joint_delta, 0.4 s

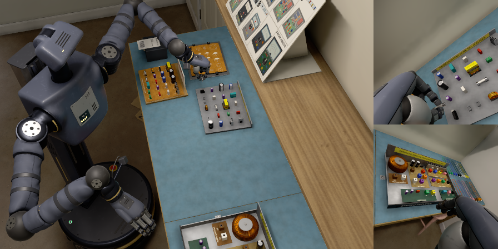R joints 68 57 -46 113 -119 92 -136, 544 -277 224, 0 0 -100, 100 0 0, 96, tips 15 -12 123, 21 106 124, 4 106 125, -13 107 122, -28 104 102. L joints 66 109 -76 132 53 -67 78, 364 500 118, 0 0 -100, -73 -68 0, 0, tips 15 -38 124, 16 -54 125, 7 -43 64, -10 -41 57, -21 -40 52. Torso joints 636. Base. Camera 1069 -729 1486, -35 53 -77, 87 50 -6

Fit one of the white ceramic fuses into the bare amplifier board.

R500500500500500500500500 L491656439443568680345501t501489496i502511496m500499498r499499499l500499499
